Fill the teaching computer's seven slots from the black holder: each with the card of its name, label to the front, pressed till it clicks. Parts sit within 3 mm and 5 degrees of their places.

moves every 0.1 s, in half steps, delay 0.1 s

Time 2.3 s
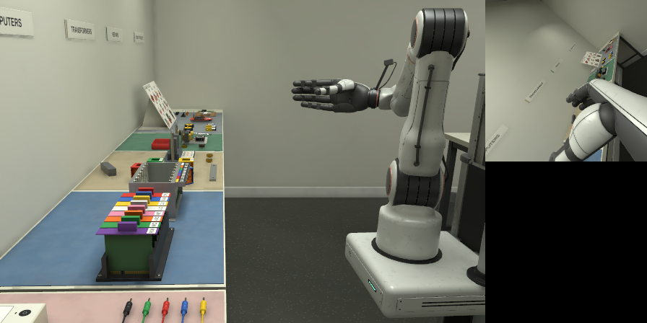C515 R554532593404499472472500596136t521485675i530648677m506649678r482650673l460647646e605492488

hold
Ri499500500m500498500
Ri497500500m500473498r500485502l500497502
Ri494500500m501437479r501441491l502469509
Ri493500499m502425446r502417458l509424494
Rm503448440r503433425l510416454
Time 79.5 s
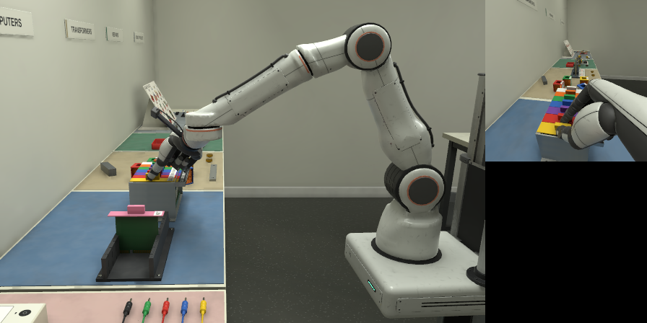C515 R438590548441579516508486599000t523553677i522581679m509564589r486561579l469560572e570499503

R500490496t500498500i500501500
R502482493t500497500i499502500
R502464493t500492500i499508499m500498506r500498505l501497503
R507444495t499487500i499514497m500499506l500498504
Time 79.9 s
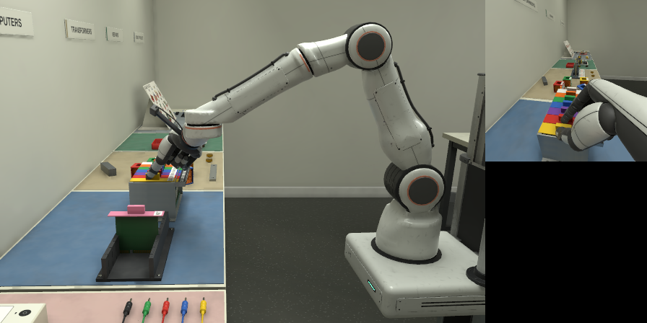C515 R438588547441579516508486599003t523550677i522584680m509564589r486561580l469559573e570499503

R525426497t499484500i499517498m500499511r500498509l501497508
R542418497i499511500m500500506r500498507l500499505
R560424501i500504501m500501505r500500505
R572434503m500500503r500500503l501500502
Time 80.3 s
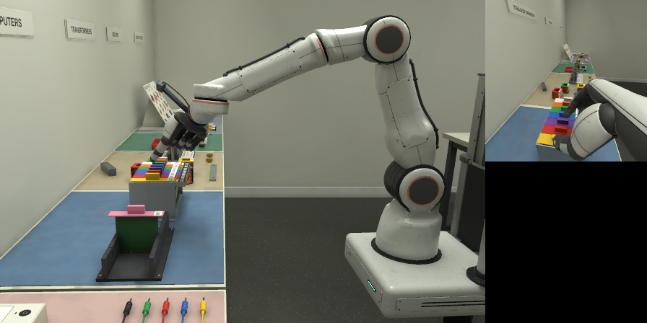C515 R444572546441579516508486599027t522533677i521601678m509562600r486558590l469556580e580495502

R577442506r500500503l501500502
R572450505m499500503l501500502
R559460504m499500503r500499502l500500502
R539474502
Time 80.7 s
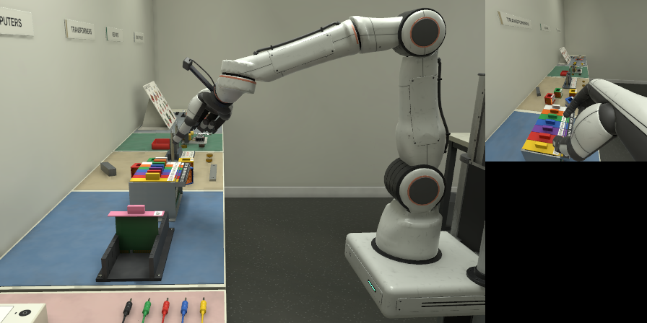C515 R460559546440579516508486599028t522532677i522601678m509562603r486558593l470556583e598491502

R518490502m500500502l501499502
R506498500
hold
hold
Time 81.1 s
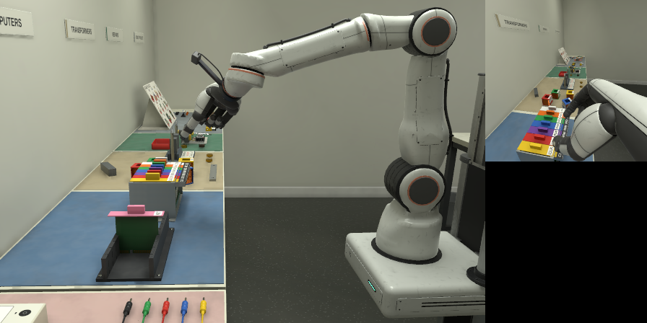C515 R463557546441579516508486599028t522532677i522601678m509562605r486557594l470555585e604491502

hold
hold
hold
hold
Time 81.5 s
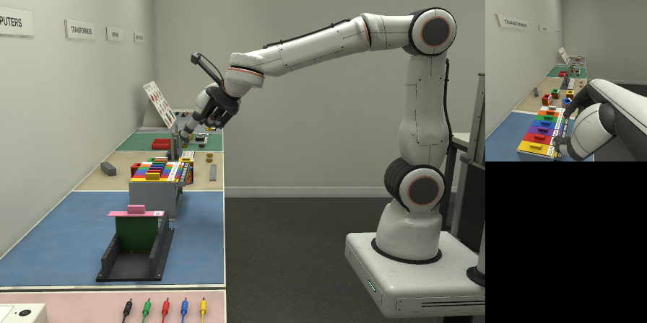C515 R463557546441579516508486599028t522532677i522601678m509562605r486557594l470555585e604491502

hold
hold
hold
hold
